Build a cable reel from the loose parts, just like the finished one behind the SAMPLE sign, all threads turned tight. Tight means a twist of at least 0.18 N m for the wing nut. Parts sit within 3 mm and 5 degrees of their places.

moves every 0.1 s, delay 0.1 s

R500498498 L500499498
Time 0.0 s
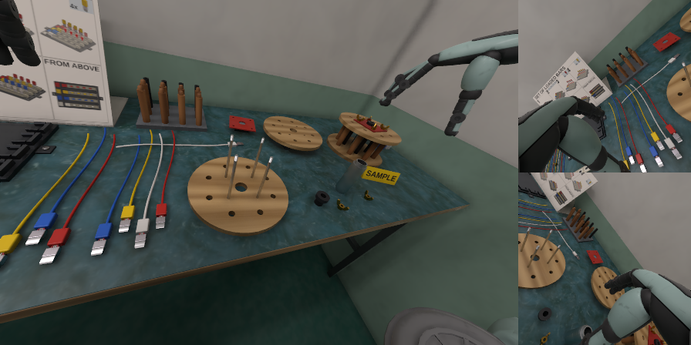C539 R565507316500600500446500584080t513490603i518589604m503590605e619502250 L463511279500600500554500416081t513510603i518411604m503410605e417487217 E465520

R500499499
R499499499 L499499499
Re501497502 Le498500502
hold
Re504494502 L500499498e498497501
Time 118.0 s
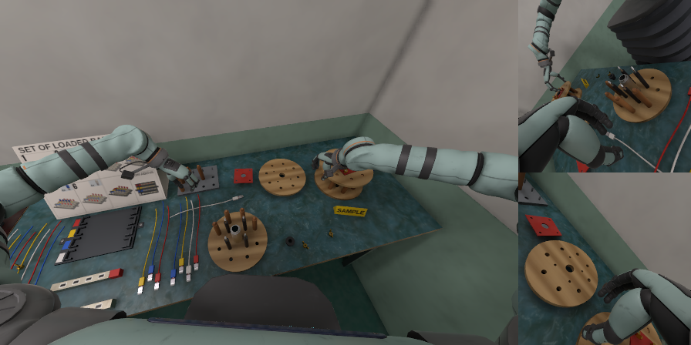C550 R557619355500600500471500596042t513512605i520566605m506567606e617550287 L437616338500600501400500506027t512481605i520441605m505441605e379560280 E503549

L456504544500466501500
L458506541501467500500
L468514532501474500500
L479521521500483501500
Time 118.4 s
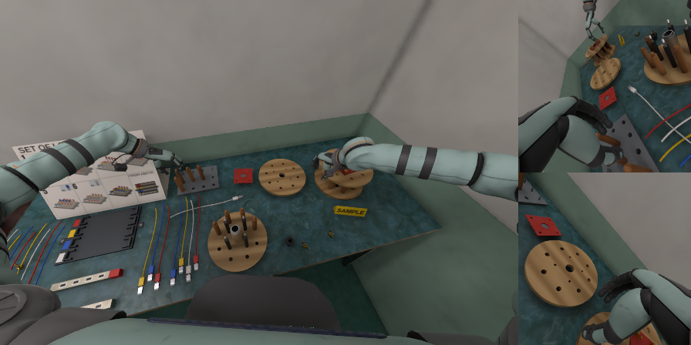C550 R557619355500600500471500596042t513512605i520566605m506567606e617550287 L418619357501600500409501458027t512481605i520441605m505441605e379561280 E503549

L489522510501491501500e506508506
L497520502501497501500e505508503
L501511499
hold
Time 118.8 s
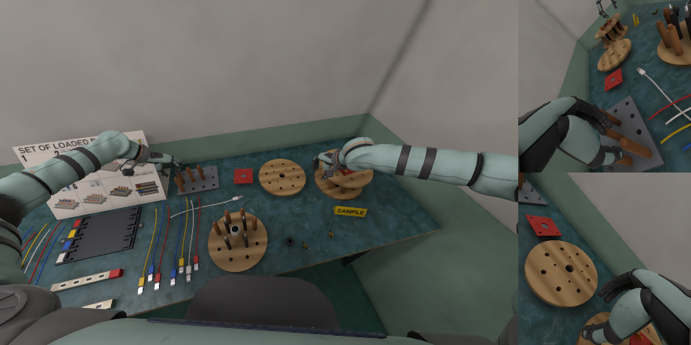C550 R557619355500600500471500596042t513512605i520566605m506567606e617550287 L414628361500600500414500448027t512481605i520441605m505441605e381565282 E503549

L501499499
hold
L501500499
L501506499
L501513498
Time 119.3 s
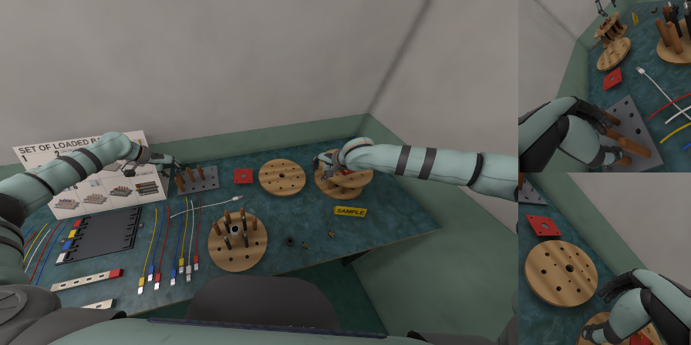C550 R557619355500600500471500596042t513512605i520566605m506567606e617550287 L414629361500600500414500448027t512481605i520441605m505441605e382566282 E503549

L501518498
L500520499
L501519499
L501515499
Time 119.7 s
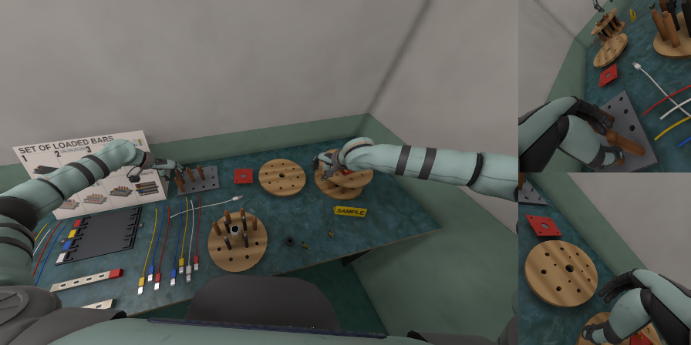C550 R557619355500600500471500596042t513512605i520566605m506567606e617550287 L414637361500600500414500448027t512481605i520441605m505441605e384570283 E503549

L500508498
hold
hold
L501498499
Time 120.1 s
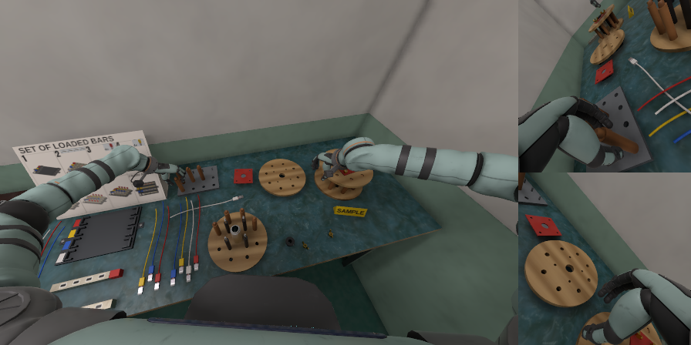C550 R557619355500600500471500596042t513512605i520566605m506567606e617550287 L414641361500600500414500448027t512481605i520441605m505441605e385573283 E503549

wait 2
L501498499
L501497499
hold
L501498499
hold
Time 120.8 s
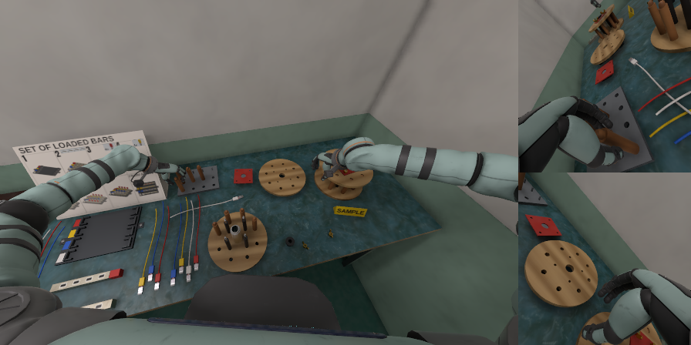C550 R557619355500600500471500596042t513512605i520566605m506567606e617550287 L414641361500600500414500448027t512481605i520441605m505441605e385573283 E503549

hold
Lt500493499i500504500m500504500
Lt500493499
Lt500494500i500504500m500504500
Lt500497500i500504500m500504500
Lt500498500i500504500m500504500
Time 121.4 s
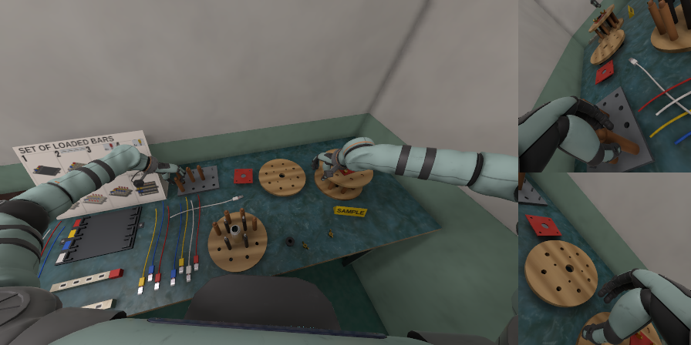C550 R557619355500600500471500596042t513512605i520566605m506567606e617550287 L414641361500600500414500448018t512475604i520444605m505445605e385573283 E503549

Lt500496500i500504500m500504500
Lt500501500i500504500m500499500
Li500504500m500499500
Lt500497499i500500499m500502499
